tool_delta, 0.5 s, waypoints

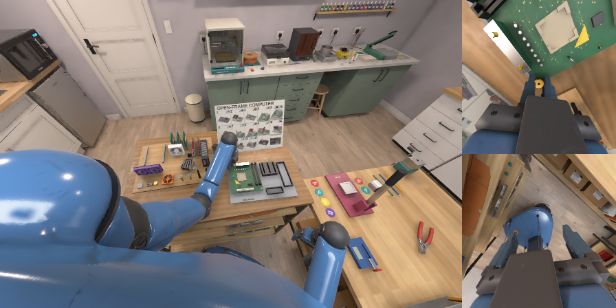R 318 749 96, 0 100 0, 82 0 -58, 94. L -7 746 491, 0 100 0, -59 0 -81, 18. Base. Head 20 52. Camera 1639, 0 79 61, 100 0 0

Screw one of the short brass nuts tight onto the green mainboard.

R500500500 L501501499500500520512 B500500500 E499500
